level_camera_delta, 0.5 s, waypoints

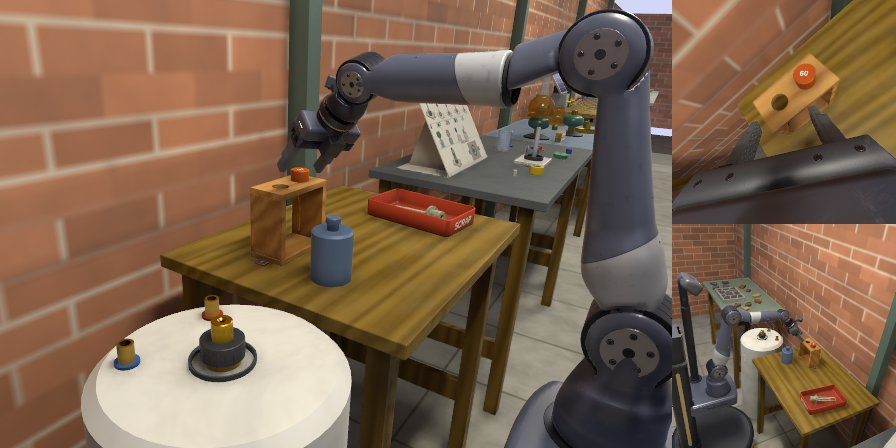R -54 220 937, -45 76 48, 81 12 57, 70. Base. Camera 402, 2 34 94, 100 -5 0

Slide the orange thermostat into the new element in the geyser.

R515504570518474497500 B500500500
